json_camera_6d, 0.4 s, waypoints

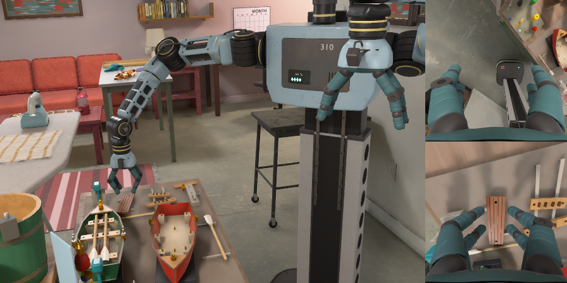R -299 161 1477, 4 95 32, 100 -5 0, 37, tips 19 -27 131, 19 27 131, -19 27 131, -19 -27 131. L 263 -47 752, 4 95 32, -84 -14 52, 112, tips 19 66 131, 19 -66 131, -19 -66 131, -19 66 131. Base. Camera 678, -4 -95 -32
{"right": {"position": [-0.299, 0.161, 1.477], "rotation": [-0.017, -0.320, 0.947, 0.999, -0.046, 0.002], "gripper": 0.037, "thumb": [0.019, -0.027, 0.131], "index": [0.019, 0.027, 0.131], "middle": [-0.019, 0.027, 0.131], "ring": [-0.019, -0.027, 0.131]}, "left": {"position": [0.263, -0.047, 0.752], "rotation": [-0.537, 0.295, -0.791, -0.843, -0.139, 0.520], "gripper": 0.112, "thumb": [0.019, 0.066, 0.131], "index": [0.019, -0.066, 0.131], "middle": [-0.019, -0.066, 0.131], "ring": [-0.019, 0.066, 0.131]}, "base": [0.000, 0.000, 0.000]}

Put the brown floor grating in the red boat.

{"right": {"position": [-0.298, 0.188, 1.485], "rotation": [-0.016, -0.312, 0.950, 0.999, -0.046, 0.002], "gripper": 0.037, "thumb": [0.019, -0.027, 0.131], "index": [0.019, 0.027, 0.132], "middle": [-0.019, 0.027, 0.132], "ring": [-0.019, -0.027, 0.132]}, "left": {"position": [0.262, -0.047, 0.752], "rotation": [-0.537, 0.293, -0.791, -0.843, -0.140, 0.520], "gripper": 0.112, "thumb": [0.019, 0.066, 0.131], "index": [0.019, -0.066, 0.131], "middle": [-0.019, -0.066, 0.131], "ring": [-0.019, 0.066, 0.131]}, "base": [0.000, 0.000, 0.000]}
